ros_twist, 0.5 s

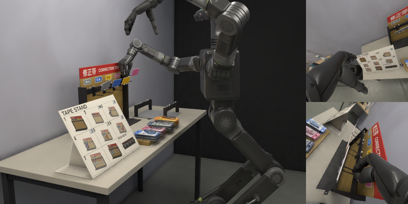R 532 -352 303, 7 -6 -100, 54 84 -1, 0, tips 15 43 123, 24 49 125, 6 49 125, -10 43 56, -22 42 51. L 370 364 567, 0 0 -100, -100 0 0, 96, tips 15 12 123, 21 -106 124, 4 -106 125, -13 -107 122, -28 -104 102. Base. Camera 264 1736 542, 5 -98 -19, -100 -4 -1

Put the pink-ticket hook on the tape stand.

right_twist: {linear: {x: 0.016, y: -0.003, z: -0.044}, angular: {x: 0.00, y: -0.03, z: 0.00}}
right_gripper: {position: 0.000}
right_thumb: {thumb_x: 0.000, thumb_y: 0.000, thumb_z: 0.000}
right_index: {index_x: 0.000, index_y: 0.000, index_z: 0.000}
right_middle: {middle_x: 0.000, middle_y: 0.000, middle_z: 0.000}
right_ring: {ring_x: 0.000, ring_y: 0.000, ring_z: 0.000}
right_little: {little_x: 0.000, little_y: 0.000, little_z: 0.000}
left_twist: {linear: {x: -0.001, y: 0.000, z: 0.000}, angular: {x: 0.00, y: 0.00, z: 0.00}}
left_gripper: {position: 0.096}
left_thumb: {thumb_x: 0.000, thumb_y: 0.000, thumb_z: 0.000}
left_index: {index_x: 0.000, index_y: 0.000, index_z: 0.000}
left_middle: {middle_x: 0.000, middle_y: 0.000, middle_z: 0.000}
left_ring: {ring_x: 0.000, ring_y: 0.000, ring_z: 0.000}
left_little: {little_x: 0.000, little_y: 0.000, little_z: 0.000}
cmd_vel: {linear: {x: 0.000, y: 0.000}, angular: {z: 0.000}}
